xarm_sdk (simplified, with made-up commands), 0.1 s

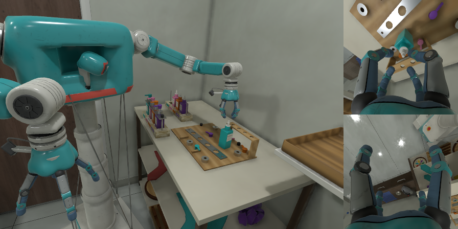R 485 -202 214, 0 0 -100, 0 100 0, 126, tips 0 -73 123, 72 0 123, 0 72 123, -72 0 123. L 431 538 192, 13 -3 -99, -98 17 -13, 42, tips 0 28 123, 27 0 123, 0 -28 123, -28 0 123. Base. Camera 867 -232 542, -68 62 -40, 66 75 4
right.set_servo_cartesian([485.1, -201.8, 213.9, -180.0, -0.1, 180.0])
right.set_gripper_position(850)
right.move_thumb(0.0, -72.6, 123.2)
right.move_index(72.4, 0.0, 123.3)
right.move_middle(0.0, 72.5, 123.2)
right.move_ring(-72.4, 0.0, 123.3)
left.set_servo_cartesian([430.6, 537.8, 192.3, -172.6, -0.6, -99.8])
left.set_gripper_position(282)
left.move_thumb(0.0, 27.6, 122.9)
left.move_index(27.4, 0.0, 123.3)
left.move_middle(0.0, -27.6, 123.1)
left.move_ring(-27.9, 0.0, 122.8)
base.move(0.0, 0.0, 0.0)

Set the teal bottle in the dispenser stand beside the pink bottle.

right.set_servo_cartesian([485.0, -201.7, 214.0, -180.0, -0.1, 180.0])
right.move_thumb(0.0, -72.5, 123.2)
right.move_index(72.3, 0.0, 123.3)
right.move_middle(0.0, 72.3, 123.3)
right.move_ring(-72.3, 0.0, 123.3)
left.set_servo_cartesian([431.9, 539.7, 188.7, -175.3, -1.3, -83.0])
left.move_thumb(0.0, 28.1, 122.6)
left.move_index(27.8, 0.0, 122.7)
left.move_middle(0.0, -28.2, 122.9)
left.move_ring(-28.3, 0.0, 122.8)
base.move(0.1, 0.0, 0.0)
